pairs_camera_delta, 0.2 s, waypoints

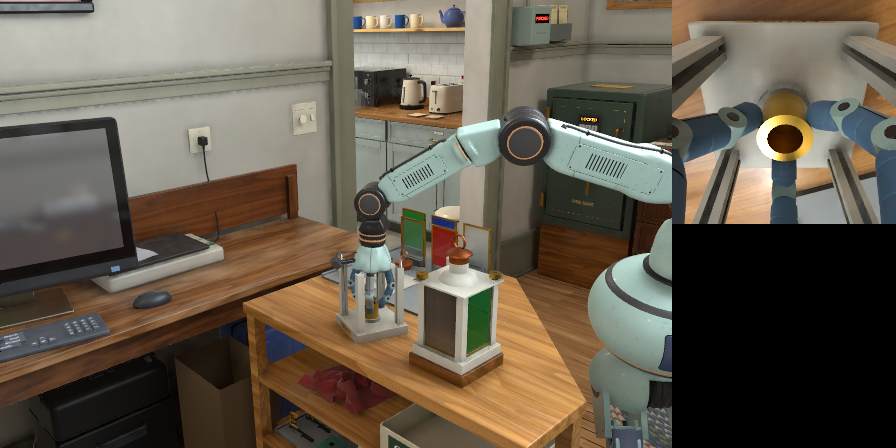R 82 187 1510, -1 95 30, 14 -30 94, 34, tips 0 -25 146, 22 13 147, -21 12 147. Base. Camera 693, -3 -95 -30

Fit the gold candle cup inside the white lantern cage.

position x=+0 y=+0 z=+0 grip=+4 thumb thumb_x=+0 thumb_y=-1 thumb_z=+0 index index_x=+1 index_y=+1 index_z=+0 middle middle_x=-2 middle_y=+1 middle_z=+0 | base forward=+0 left=+0 turn_left=+0.0
